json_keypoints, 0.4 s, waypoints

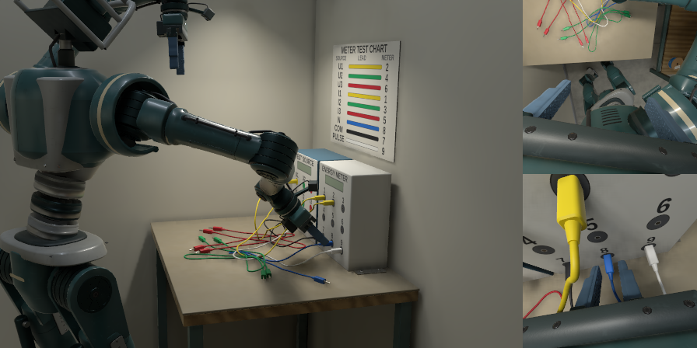R 509 -407 58, 58 -39 -71, -57 -82 -1, 26. L 257 -132 507, -8 -12 -99, -76 -63 14, 110. Base. Camera -770 -1243 520, 76 62 -19, 63 -77 1
{"right": {"points": [439.7, -359.9, 144.0, 522.3, -388.5, 58.7, 496.1, -426.0, 58.1]}, "left": {"points": [266.0, -117.0, 625.5, 207.4, -173.0, 515.7, 306.3, -90.5, 497.8]}, "base": [0.0, 0.0, 0.000]}

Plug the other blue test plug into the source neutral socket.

{"right": {"points": [385.7, -355.4, 219.4, 447.0, -413.1, 130.8, 407.4, -436.2, 130.3]}, "left": {"points": [265.7, -117.0, 625.6, 207.1, -173.0, 515.8, 306.0, -90.5, 497.9]}}
